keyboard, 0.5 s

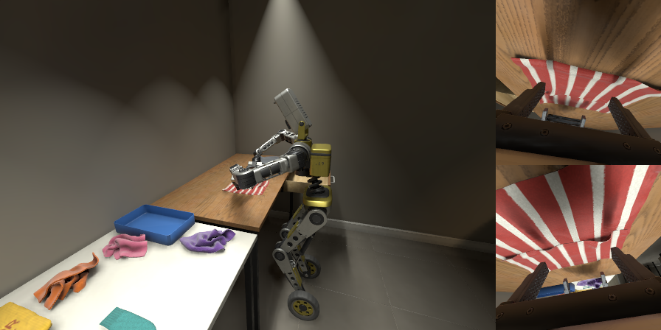R 23 549 1460, -21 77 -60, 94 0 -33, 105. L -42 553 1308, 21 77 60, -95 0 32, 106. Base. Camera 1430, -1 29 96, 100 3 0

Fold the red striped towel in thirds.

R> a2 r3 w4 i1 q1 x40 L> d2 r4 e1 x40
